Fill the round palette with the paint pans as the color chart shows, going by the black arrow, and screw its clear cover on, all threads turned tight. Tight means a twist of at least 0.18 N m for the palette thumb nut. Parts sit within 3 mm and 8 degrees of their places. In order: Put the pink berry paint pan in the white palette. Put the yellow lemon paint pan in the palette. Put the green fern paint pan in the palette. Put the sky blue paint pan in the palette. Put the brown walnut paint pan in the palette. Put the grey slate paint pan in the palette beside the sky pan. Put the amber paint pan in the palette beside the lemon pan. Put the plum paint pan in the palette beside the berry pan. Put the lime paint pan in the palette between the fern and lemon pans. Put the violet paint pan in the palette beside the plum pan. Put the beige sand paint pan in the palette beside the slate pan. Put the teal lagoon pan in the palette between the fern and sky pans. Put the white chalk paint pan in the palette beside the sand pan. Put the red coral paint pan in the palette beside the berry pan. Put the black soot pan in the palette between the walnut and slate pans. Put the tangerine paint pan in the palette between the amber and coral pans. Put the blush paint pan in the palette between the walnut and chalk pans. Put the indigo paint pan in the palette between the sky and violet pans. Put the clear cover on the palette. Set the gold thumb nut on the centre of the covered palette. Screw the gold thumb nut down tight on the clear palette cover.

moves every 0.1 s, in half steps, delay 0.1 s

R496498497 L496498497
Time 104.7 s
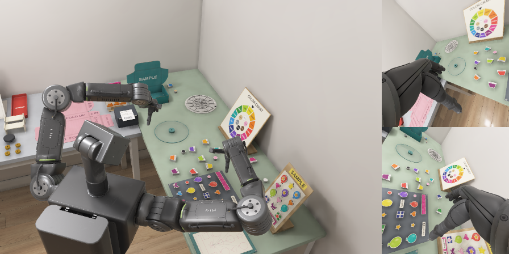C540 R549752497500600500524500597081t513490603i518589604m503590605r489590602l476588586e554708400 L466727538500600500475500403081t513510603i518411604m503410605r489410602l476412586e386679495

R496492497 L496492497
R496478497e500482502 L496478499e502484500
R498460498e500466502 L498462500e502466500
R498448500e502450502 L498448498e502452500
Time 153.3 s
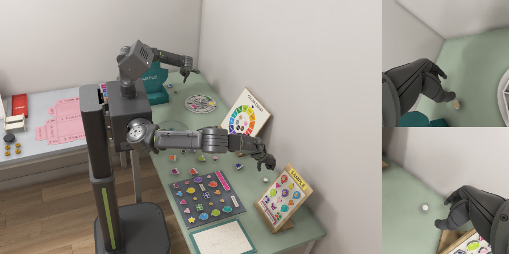C540 R597787524500600500596500527026t513512604i513566605m505536563r492533556l482533550e528703474 L497795728480598501495500400023t512485604i512436605m506463562r492466555l482467550e437726677

L386548556498444518500
L417558538499458514500
L447560522500474510500
L474544509
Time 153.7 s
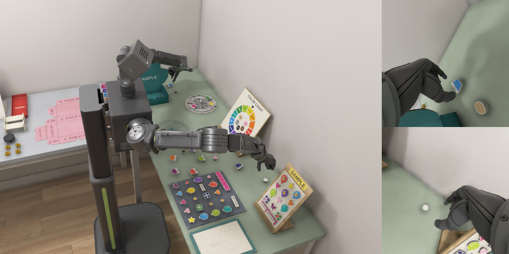C540 R597787524500600500596500527026t513512604i513566605m505536563r492533556l482533550e528703474 L478802738472596492526499403023t512485604i512436605m506463562r492466555l482467550e440729676

hold
hold
hold
L498498498
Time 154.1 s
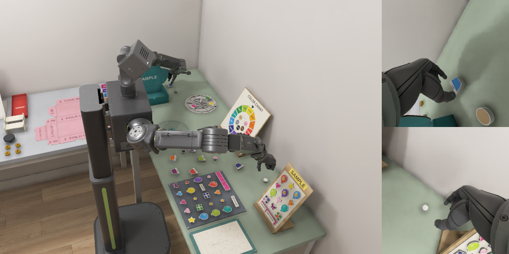C540 R597788524500600500596500527026t513512604i513566605m505536563r492533556l482533550e528703474 L475808739470595490531500405023t512485604i512436605m506463562r492466555l482467550e443732676

hold
L500506500t500502500i500498500
L502518502
L504528503
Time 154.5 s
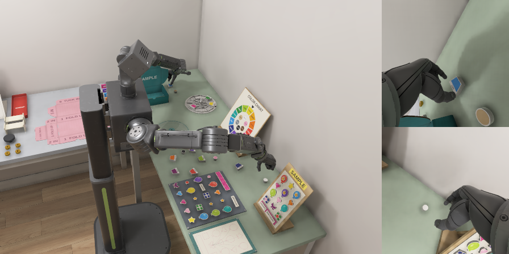C540 R597787524500600500596500527026t513512604i513566605m505536563r492533556l482533550e528703474 L475808739471595491531500405024t512486604i512435605m506463562r492466555l482467550e443733676

L502532500
L500526498
L498518498
hold
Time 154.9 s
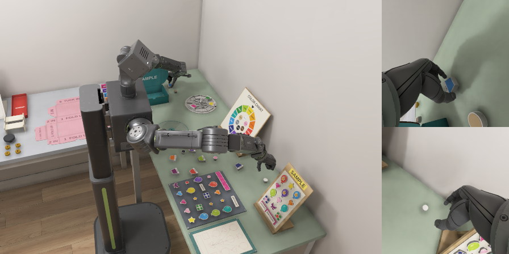C540 R597788524500600500596500527026t513512604i513566605m505536563r492533556l482533550e528703474 L476814740470595491531500405026t512487604i512434605m506463562r492466555l482467550e446736674

hold
L498500498
hold
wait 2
Lt500497500i500503500
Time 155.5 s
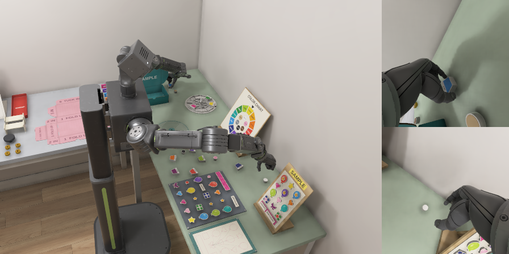C540 R597788524500600500596500527026t513512604i513566605m505536563r492533556l482533550e528703474 L476815740470595491531500405026t512487604i512434605m506463562r492466555l482467550e447737674

Lt500495500i500505500
hold
L498496498t500495500i500505500
Lt500496500i500505500
Lt501500500i500501500
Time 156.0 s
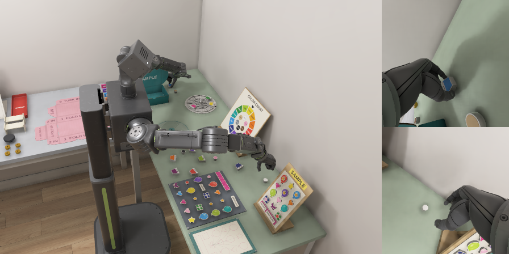C540 R597787524500600500596500527026t513512604i513566605m505536563r492533556l482533550e528703474 L476815740470595491531500405019t512483604i512439605m506463562r492466555l482467550e447737674

Lt501495499i501505499m500500499
Lt501490498i502510498m500500497r500500498l501500498
hold
Lt500489498i501511498m500500497r500500498
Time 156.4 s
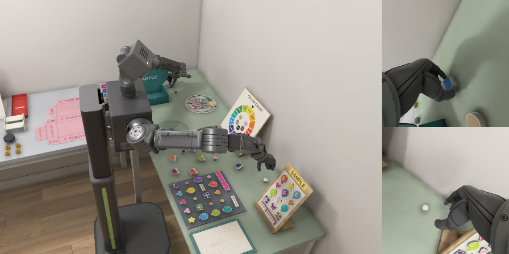C540 R597787524500600500596500527026t513512604i513566605m505536563r492533556l482533550e528703474 L476814740470595491531500405017t513482604i513441605m506463560r492466554l482467549e447737674

Lt500488498m500500497r500500498l501500498
Li501511497r500500498
Li501512497m500500497r500500498l500500498
Lt501488497r500500498l500500498
L499494496m500500498r500500498
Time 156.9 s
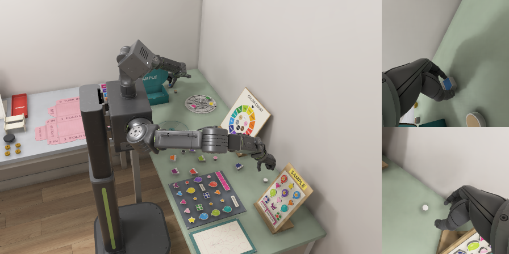C540 R597787524500600500596500527026t513512604i513566605m505536563r492533556l482533550e528703474 L476814740470595491531500405017t512481605i513441605m506463557r492466552l483467546e447737674

L499478496m500500498r500500498l500500498e500482502
L501456496500502500500e489472506
L516434491500516498500m500499498r500499498l500499499
L532420482500534500500
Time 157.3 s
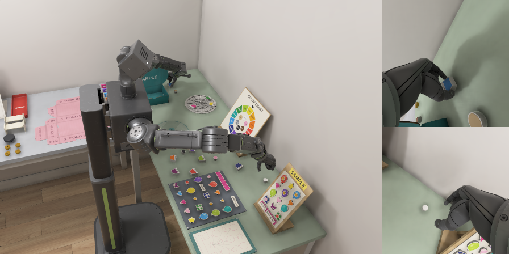C540 R597788524500600500596500527026t513512604i513566605m505536563r492533556l482533550e528703474 L476812740470595491531500405017t512481604i512441605m506463554r492466549l482467544e446734675

L552418468500556500500
L566428456500572500500
L575444444500582500500r499499499l500499499
L580462437500584500500
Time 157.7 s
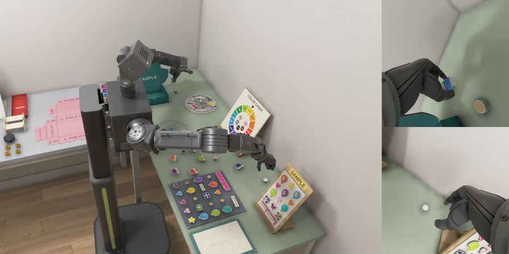C540 R597787524500600500596500527026t513512604i513566605m505536563r492533556l482533550e528703474 L483800736469595498505500400017t512481604i512441605m506462553r492465548l482466544e437728677

L585476432500586498500
L590486429498586498500
L593492425498586498500e498494500
L593500425500586500500e510494500
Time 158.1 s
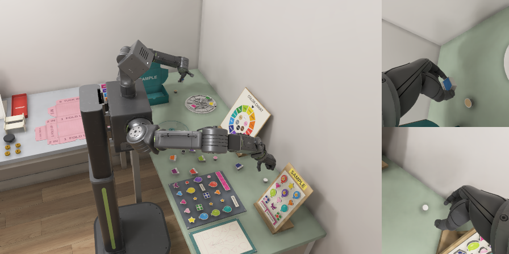C540 R597787524500600500596500527026t513512604i513566605m505536563r492533556l482533550e528703474 L497795727472595513459500409017t512481604i512441605m506462553r491464547l482465543e431727677

L591516427500584500500e520498502
L584532429500584500500e529504500
L576548436498580498500e531514496
L565560444498574498500
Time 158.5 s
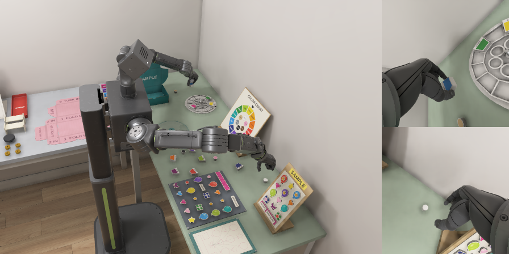C540 R597788524500600500596500527026t513512604i513566605m505536563r492533556l482533550e528703474 L512797716480595525422500438017t512481604i512441605m506462553r491464547l482465543e433726677

L545566458498554498500
L528564475498534498500
L513546486498518498500
L504526493
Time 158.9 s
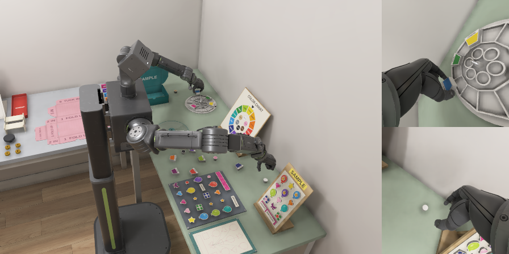C540 R597787524500600500596500527026t513512604i513566605m505536563r492533556l482533550e528703474 L522807709490595529405500468017t512481604i512441605m506462553r491464547l482465543e438729676

hold
hold
hold
hold
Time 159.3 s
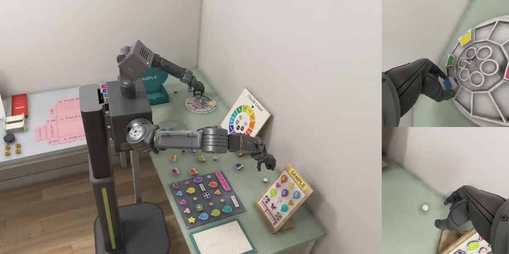C540 R597787524500600500596500527026t513512604i513566605m505536563r492533556l482533550e528703474 L522810708492595529404501471017t512481604i512441605m506462553r491464547l482465543e440730676

L500504500500502500500
L500508498500504500500
L498512498
L498512498
L498512500
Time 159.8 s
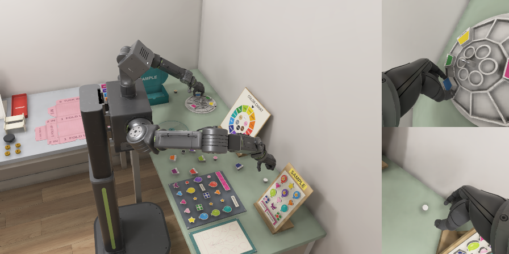C540 R597788524500600500596500527026t513512604i513566605m505536563r492533556l482533550e528703474 L523812708492595529404501473017t512481604i512441605m506462553r491464547l482465543e440731676

L498510500
hold
hold
hold
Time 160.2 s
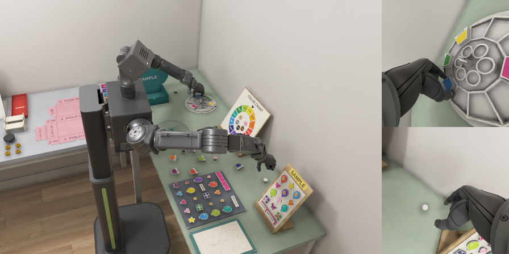C540 R597788524500600500596500527026t513512604i513566605m505536563r492533556l482533550e528703474 L523813708492595529404501473017t513482604i512441605m506462553r491464547l482465543e441731676

R498498500 L498496502
L498490500
L498486500
L498486500
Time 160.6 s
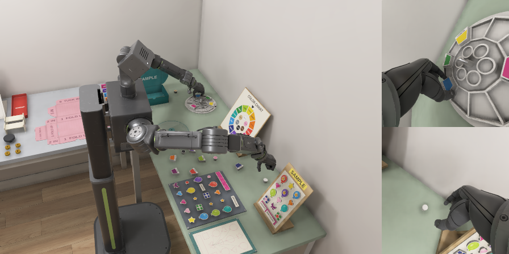C540 R597788524500600500596500527026t513512604i513566605m505536563r492533556l482533550e528703474 L523812708492595529404501473017t513482604i512441605m506462553r491464547l482465543e441731676

hold
hold
hold
L498496498
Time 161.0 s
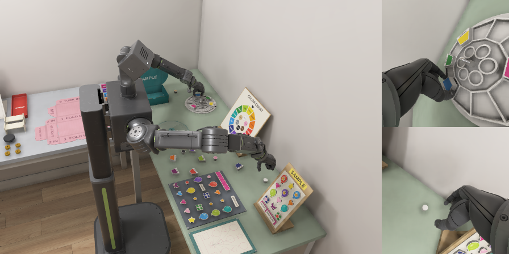C540 R597787524500600500596500527026t513512604i513566605m505536563r492533556l482533550e528703474 L523811708492595529404501473017t513482604i512441605m506462553r491464547l482465543e440731676

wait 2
L498498498502502500500t499487497i502512497
L498500498
L498506498
L498510498
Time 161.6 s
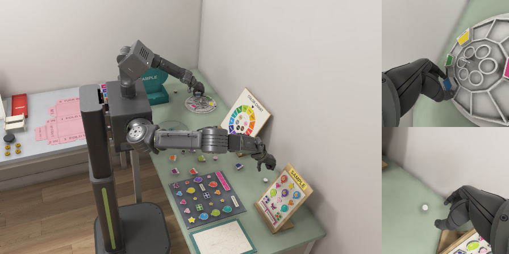C540 R597787524500600500596500527026t513512604i513566605m505536563r492533556l482533550e528703474 L523811708492595530404501473017t511481604i512441605m506462553r491464547l482465543e440731676

L498510498t502488497
L498510498
hold
hold
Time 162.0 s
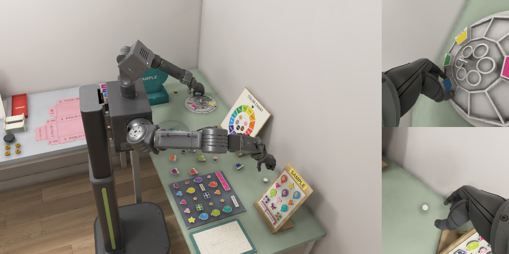C540 R597787524500600500596500527026t513512604i513566605m505536563r492533556l482533550e528703474 L523813708492595530404501474017t512481604i512441605m506462553r491464547l482465543e441731676

hold
L498496500
L498490500
L498486500
L498486500
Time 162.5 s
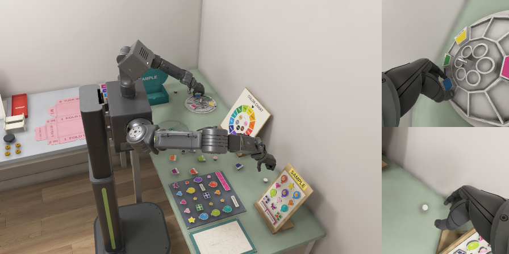C540 R597788524500600500596500527026t513512604i513566605m505536563r492533556l482533550e528703474 L523813708492595530404501474017t512482604i512441605m506462553r491464547l482465543e441731676

hold
hold
hold
hold
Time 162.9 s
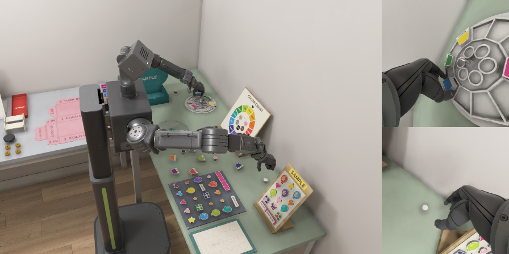C540 R597787524500600500596500527026t513512604i513566605m505536563r492533556l482533550e528703474 L523811708492595530404501474017t512482604i512441605m506462553r491464547l482465543e440731676

L498498500496498497500
L498500500495496493500
L498504500
L496510497
L498510498
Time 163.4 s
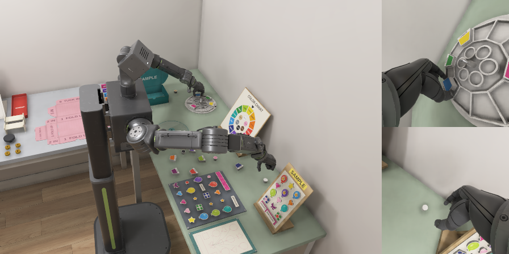C540 R597787524500600500596500527026t513512604i513566605m505536563r492533556l482533550e528703474 L523811708494596528404502472017t512482604i512441605m506462553r491464547l482465543e440731676

L498510498
hold
hold
hold
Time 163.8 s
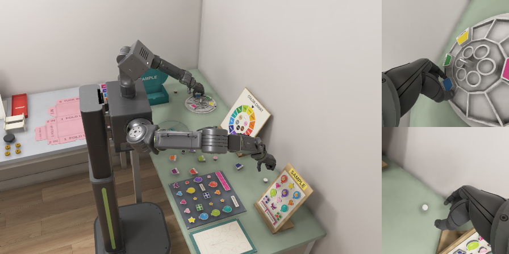C540 R597787524500600500596500527026t513512604i513566605m505536563r492533556l482533550e528703474 L523813708495596528404503472017t512482604i512441605m506462553r491464547l482465543e440732676

hold
L498496500
L498488500
L498484500
L498484500
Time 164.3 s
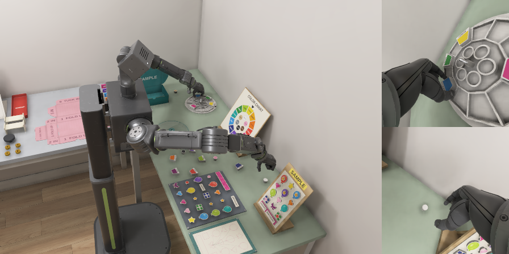C540 R597788524500600500596500527026t513512604i513566605m505536563r492533556l482533550e528703474 L523812708495596528404503472017t512482604i512441605m506462553r491464547l482465543e440732676

hold
hold
Lt502487498
hold
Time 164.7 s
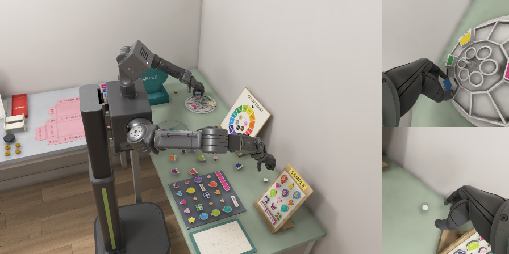C540 R597787524500600500596500527026t513512604i513566605m505536563r492533556l482533550e528703474 L522811708495596528404503472017t512482604i512441605m506462553r491464547l482465543e439731676

hold
L498500498500498500500
L498502498
L498506498
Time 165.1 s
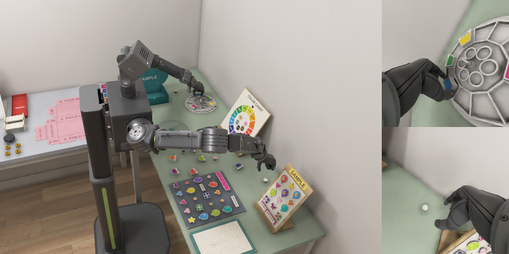C540 R597787524500600500596500527026t513512604i513566605m505536563r492533556l482533550e528703474 L523811708495596528404503471017t513482604i512441605m506462553r491464547l482465543e439731676

L498510498
L498512498
L498510498
hold
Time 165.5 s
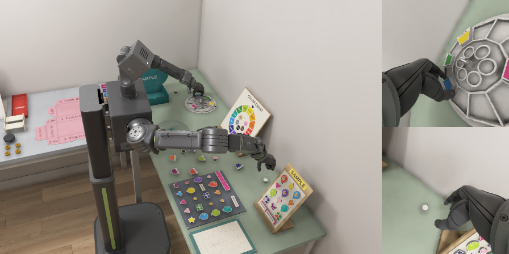C540 R597787524500600500596500527026t513512604i513566605m505536563r492533556l482533550e528703474 L523813708494596528404503471017t513482605i512442605m506462553r491464547l482465543e440732676

hold
hold
Lt501494499i501506499
Lt501500500i500501500
L498498500t500501500i500499500
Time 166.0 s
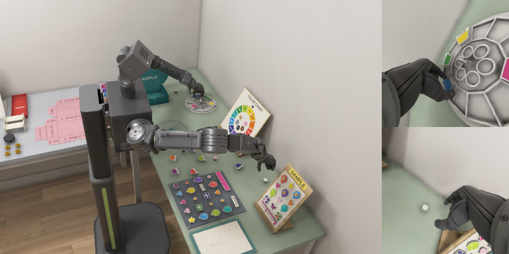C540 R597787524500600500596500527026t513512604i513566605m505536563r492533556l482533550e528703474 L523813708494596528404503471018t513482604i512441605m506462553r491464547l482465543e440732676

Lt500502500i500499500
L498492500t500502500i500498500
L498488498t500503500i500497500
L498480498t500505500i500495500m500501503r500500501l500500502
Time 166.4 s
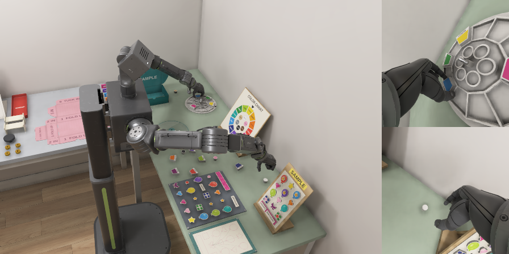C540 R597788524500600500596500527026t513512604i513566605m505536563r492533556l482533550e528703474 L523813708494596528404503471021t512484604i512439605m506462553r491464547l482465543e440732676

L496472497t500503500m500502506r500502505l500501503
L492454500m500502506r500501504l500501505e487480503
L483436505498502500500m500500506
L461412512r500500502
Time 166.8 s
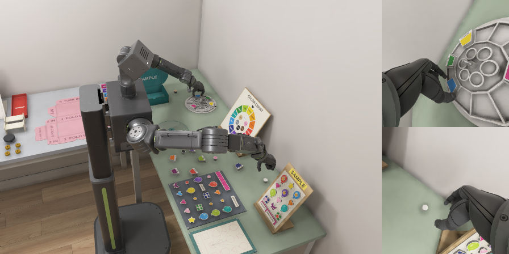C540 R597787524500600500596500527026t513512604i513566605m505536563r492533556l482533550e528703474 L522809708494596528404503471026t512488604i512435605m506464558r491466551l482466546e438730676

L439392520496504499500m500499503l500500501
L423376529496504499500r500500502l500500501
L414368533496506499500r500500502
L409366536496506501500l501500501
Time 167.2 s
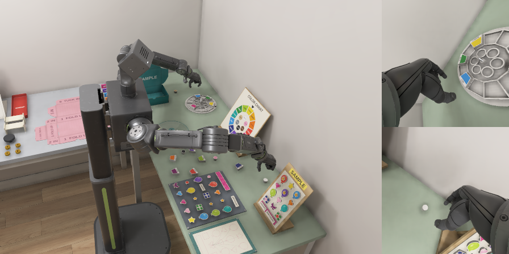C540 R597788524500600500596500527026t513512604i513566605m505536563r492533556l482533550e528703474 L515793711495596526404503472026t512488604i512434605m506463562r491466553l481466548e425727677

L406366538494508501500e416514483
L407370544492510500500r500500501e434516484
L404374552492514500500e452518486
L400380561490516500500l500501501
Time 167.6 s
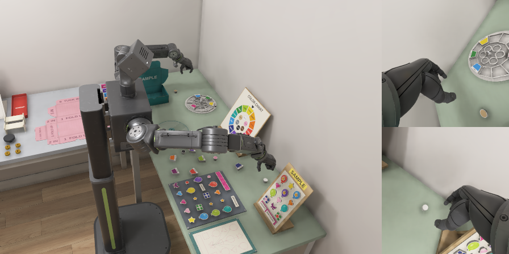C540 R597788524500600500596500527026t513512604i513566605m505536563r492533556l482533550e528703474 L500772718496597524403502476026t512488604i512434605m506463562r491466554l482466549e410728674

L390392567488518500500r500501501
L376418566486518499500
L361448559486514499500
L351486551486512499500
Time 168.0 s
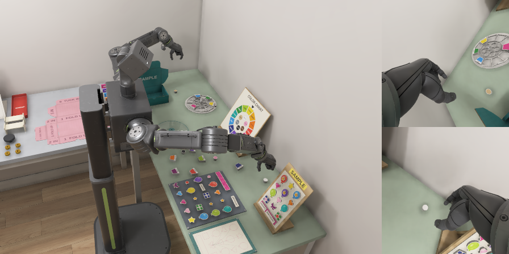C540 R597787524500600500596500527026t513512604i513566605m505536563r492533556l482533550e528703474 L483755728499598518401502485026t512488604i512434605m506463562r491466556l482467550e405730673

L346516542486508499500e458498485
L348544536488506500500e453490482
L351564531490504500500e449478479
L359580522492504500500e455478481
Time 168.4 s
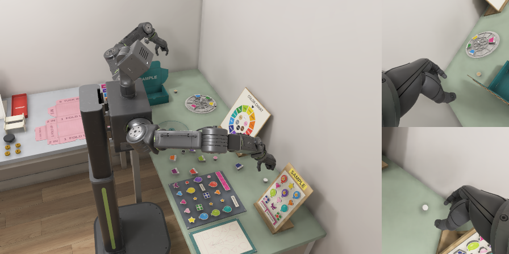C540 R597787524500600500596500527026t513512604i513566605m505536563r492533556l482533550e528703474 L459756736501600509400502491026t512488604i512434605m506463562r491467556l482467550e399731670

L365592509494504501500e459482481
L379604493494504501500e458496475
L391616475493506503500e460514475
L405624458493506503500
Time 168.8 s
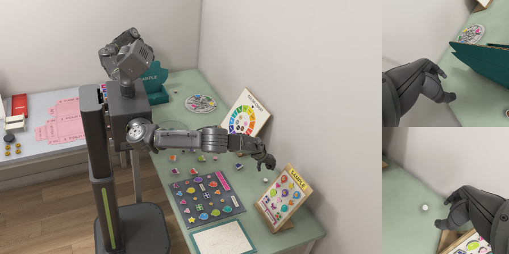C540 R597787524500600500596500527026t513512604i513566605m505536563r492533556l482533550e528703474 L438770738501600505400502494026t512488604i512434605m506463562r491467556l482467550e391728667

L420628445494506501500
L434630435494506501500
L446626434496506501500
L462610447
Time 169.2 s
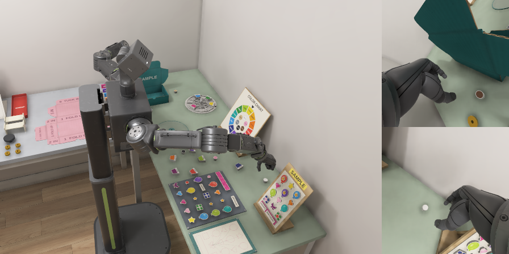C540 R597787524500600500596500527026t513512604i513566605m505536563r492533556l482533550e528703474 L423791731501600502400501497026t512488604i512434605m506463562r491467556l482467550e384733661

L477588465
L490554482498502500500
L496526491
hold
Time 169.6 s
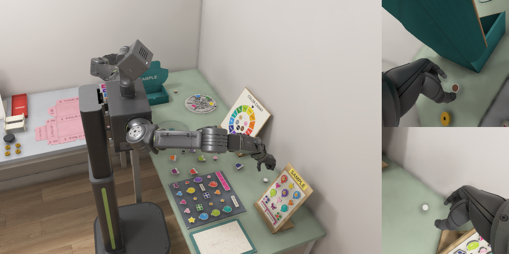C540 R597787524500600500596500527026t513512604i513566605m505536563r492533556l482533550e528703474 L419807724500600500400500499026t512488604i512434605m506463562r491467556l482467550e381739658

hold
hold
L498508500t500497500i500503500
L496518499502500502500t500495500i500505500
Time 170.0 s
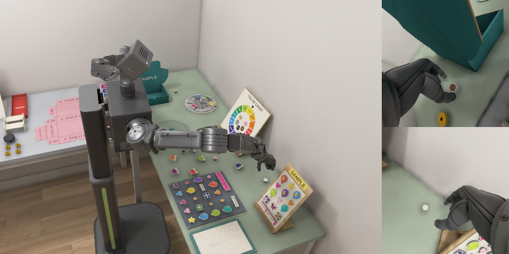C540 R597787524500600500596500527026t513512604i513566605m505536563r492533556l482533550e528703474 L419808723500600500400500499026t512488604i512434605m506463562r491467556l482467550e381740658

L498526500t500495500i500505500
L496528499t500495500i500505500
L498522498t500496500i500505500
L498514498t500496500i500505500
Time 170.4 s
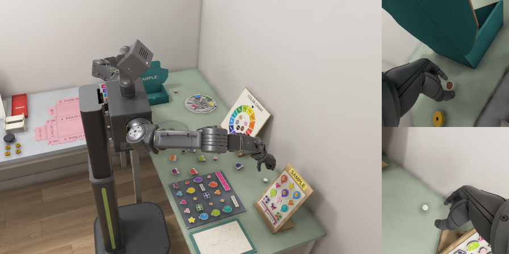C540 R597787524500600500596500527026t513512604i513566605m505536563r492533556l482533550e528703474 L418813724499600500400499499018t512482605i512440605m506463562r491467556l482467550e383742659

L498506498t500496500i500505500
L498502498t500495500i500505500
Lt500495500i500505500
Lt500498500i501506500
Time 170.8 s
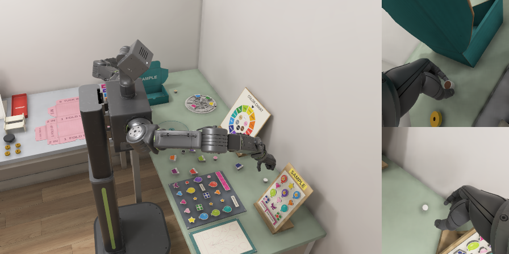C540 R597787524500600500596500527026t513512604i513566605m505536563r492533556l482533550e528703474 L418814724499600500400499499011t513478605i513445606m506463562r491467556l482467550e383743659

Lt501496499i501505499r500500499
Lt501492498i502508497m500500498r500500498l501499498
Lt501487496i502511496m500500497r500500497
hold
